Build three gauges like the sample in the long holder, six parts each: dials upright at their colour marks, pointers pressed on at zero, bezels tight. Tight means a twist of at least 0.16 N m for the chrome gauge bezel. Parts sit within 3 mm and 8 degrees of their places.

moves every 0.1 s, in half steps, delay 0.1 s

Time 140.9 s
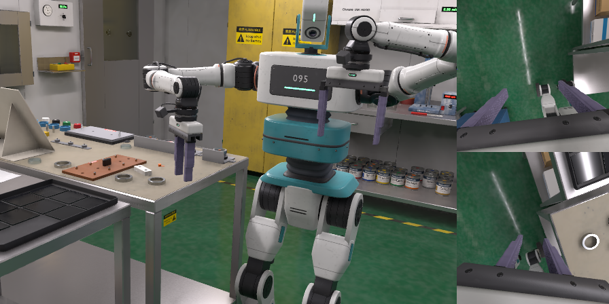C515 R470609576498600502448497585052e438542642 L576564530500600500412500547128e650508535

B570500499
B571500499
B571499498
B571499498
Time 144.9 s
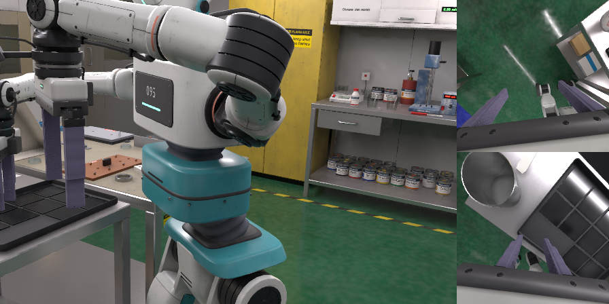C515 R371609511499600503498497600052e376542584 L440564418500600500447500585128e507508386

R481500572504476501500
R473500593504470499500
R471500604506466499500
R470500606506464499500
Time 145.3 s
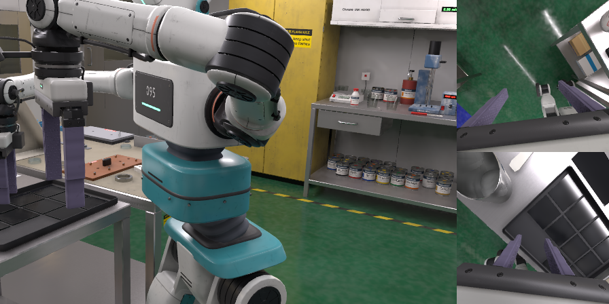C515 R366609525499600505480495598058e382541596 L440564418500600500447500585128e507508386

R468500606506464499500
R468500608508464499500
R468500608508464499500
R468500606509464498500
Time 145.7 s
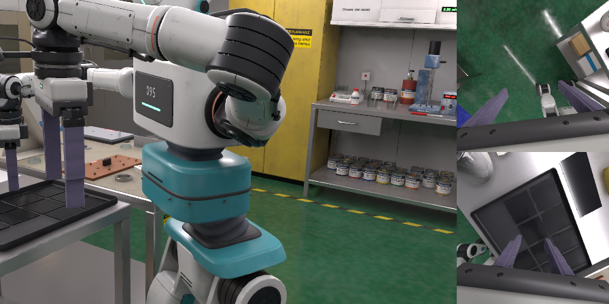C515 R360609549497600509455491589058e392540612 L440564418500600500447500585128e507508386

R468500606509464498500
R468498606507464497500
R468498606507464497500
R468500606509464498500
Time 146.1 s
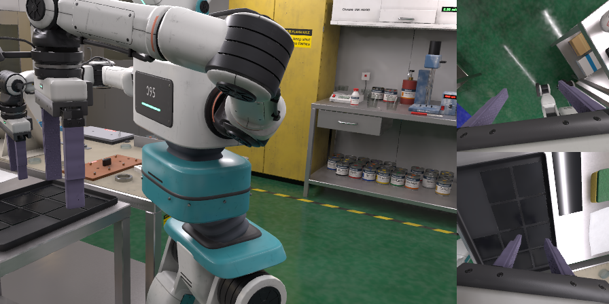C515 R353608572497599513432489573058e403538622 L440564418500600500447500585128e507508386

R468500606509464498500
R468500606509464496500
R468500606509464496500
R468498606507464495500e518502512
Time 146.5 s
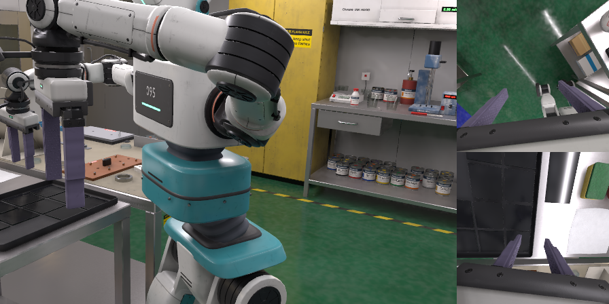C515 R346609596496598517415487551058e411537627 L440564418500600500447500585128e507508386

R468498606507464495500e514502511
R468500606509464496500e507500505
R468500606509464496500e500498500
R468500606509464494500e496502499
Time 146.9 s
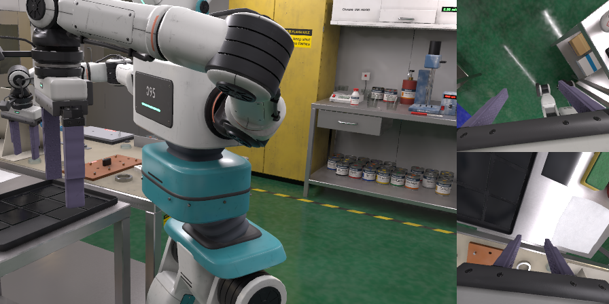C515 R339608619495598520404489526058e414537628 L440563418500600500447500585128e507508386

R468498606509464494500e489504494
R468498606509464494500
R468500606509464494500
R469502604509466494500
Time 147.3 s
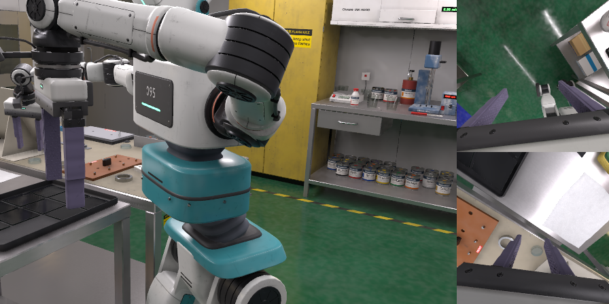C515 R332608643494597524400494498058e411537627 L440564418500600500447500585128e507508386

R470518594509470494500
R473534580509474496500
R482544552
R492546521504494501500
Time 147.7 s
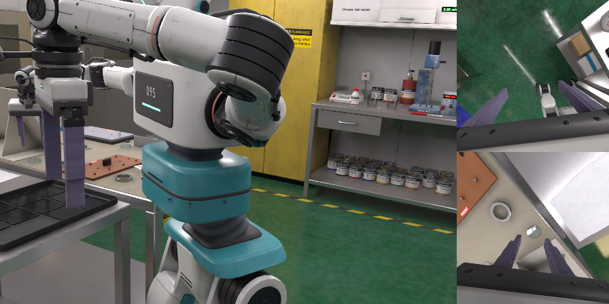C515 R326612664493596527403500476058e401540620 L440564418500600500447500585128e507508386

R495532503
R498514500
hold
hold
